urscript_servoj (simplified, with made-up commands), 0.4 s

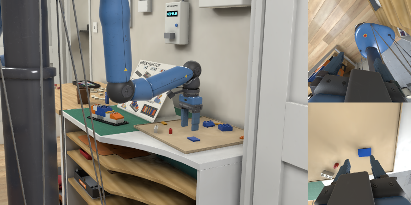R joints 35 -4 110 1 -106 4, 349 -403 64, 1 1 -100, -63 -78 -1, 61. L joints 10 -48 143 0 -100 -10, 134 225 100, -9 -1 -100, 0 -100 1, 94. Torso joints 697. Base. Camera -1097 -796 451, 92 35 -19, 36 -93 1
right: servoj([0.6147, -0.0696, 1.9151, 0.0121, -1.8449, 0.0697])
right: rq_move(90)
left: servoj([0.1717, -0.8392, 2.4981, 0.0003, -1.7464, -0.1717])
left: rq_move(0)
set_torso([0.697])
set_base([0.000, 0.000, 0.0000])

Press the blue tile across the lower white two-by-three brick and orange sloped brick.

right: servoj([0.6694, -0.0559, 1.8666, 0.0043, -1.8085, 0.0972])
set_base([0.000, 0.000, 0.0002])
